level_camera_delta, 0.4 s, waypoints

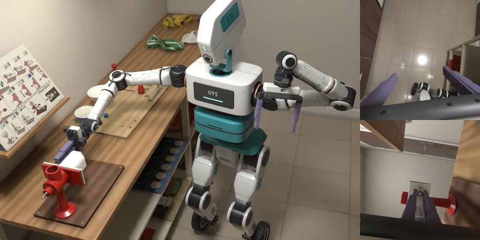R -589 1091 1342, -34 0 -94, 0 100 0, 16. L 299 941 1290, -15 95 -25, -99 -15 4, 128. Base. Camera 1264, -4 56 82, 100 7 0

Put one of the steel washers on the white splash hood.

R490498475499501500493 L500500500 B500500500
